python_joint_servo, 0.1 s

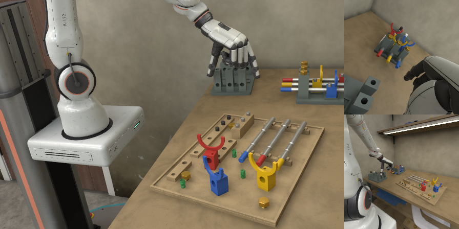R joints -41 0 123 -55 45 64, 500 275 107, 0 0 -100, 100 -9 0, 100, tips 21 -16 175, 22 148 176, 9 62 105, -14 57 93, -30 55 84. Torso joints 429. Base. Camera 766 -903 541, -36 83 -42, 93 34 -13
arm.servo_j([-0.715, -0.008, 2.139, -0.962, 0.794, 1.120])
arm.gripper.move(0.100)
arm.move_thumb(0.021, -0.016, 0.175)
arm.move_index(0.022, 0.148, 0.176)
arm.move_middle(0.009, 0.062, 0.105)
arm.move_ring(-0.014, 0.057, 0.093)
arm.move_little(-0.030, 0.055, 0.084)
torso.move(0.429)
base.move(0.000, 0.000, 0.000)

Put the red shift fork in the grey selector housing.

arm.servo_j([-0.709, -0.019, 2.143, -0.956, 0.794, 1.107])
arm.gripper.move(0.097)
arm.move_thumb(0.021, -0.012, 0.176)
arm.move_index(0.022, 0.143, 0.177)
